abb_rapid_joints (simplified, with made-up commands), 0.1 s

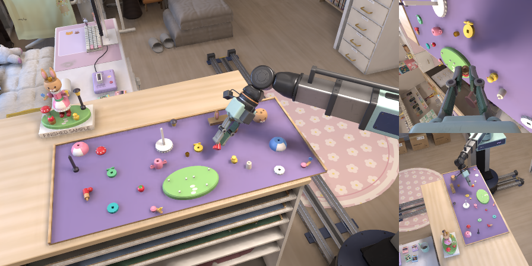R joints 43 91 72 72 39 -71 32, 641 -368 928, 66 20 -73, -73 -7 -68, 14. Torso joints 591. Base. Camera 874 295 1669, -17 -68 -71, -96 28 -4
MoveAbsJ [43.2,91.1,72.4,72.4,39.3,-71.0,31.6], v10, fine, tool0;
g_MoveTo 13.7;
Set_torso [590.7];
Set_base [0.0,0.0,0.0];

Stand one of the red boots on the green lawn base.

MoveAbsJ [38.9,91.0,72.4,72.4,38.0,-64.1,7.3], v200, fine, tool0;
g_MoveTo 0.5;
